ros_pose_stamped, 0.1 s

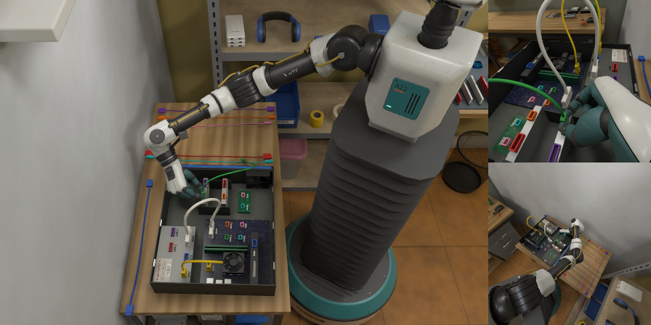R 359 -457 100, -30 58 -76, 89 46 0, 2, tips 15 34 124, 16 57 126, 6 45 63, -10 43 56, -22 42 51. Base. Camera 895 15 1215, -51 -30 -81, -50 87 0
pose: {position: {x: 0.3587, y: -0.4570, z: 0.1004}, orientation: {x: -0.489, y: -0.799, z: -0.183, w: 0.298}}
gripper: {position: 0.0017}
thumb: {thumb_x: 0.0152, thumb_y: 0.0343, thumb_z: 0.1240}
index: {index_x: 0.0163, index_y: 0.0571, index_z: 0.1257}
middle: {middle_x: 0.0064, middle_y: 0.0450, middle_z: 0.0630}
ring: {ring_x: -0.0103, ring_y: 0.0427, ring_z: 0.0563}
little: {little_x: -0.0217, little_y: 0.0416, little_z: 0.0512}
base: {forward: 0.0000, left: 0.0000, turn_left: 0.000}

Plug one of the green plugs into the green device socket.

pose: {position: {x: 0.3569, y: -0.4555, z: 0.0900}, orientation: {x: -0.490, y: -0.799, z: -0.181, w: 0.300}}
gripper: {position: 0.0000}
thumb: {thumb_x: 0.0188, thumb_y: 0.0711, thumb_z: 0.1053}
index: {index_x: 0.0238, index_y: 0.0206, index_z: 0.1038}
middle: {middle_x: 0.0063, middle_y: 0.0449, middle_z: 0.0628}
ring: {ring_x: -0.0104, ring_y: 0.0428, ring_z: 0.0558}
little: {little_x: -0.0208, little_y: 0.0416, little_z: 0.0515}
base: {forward: -0.0001, left: -0.0001, turn_left: 0.000}
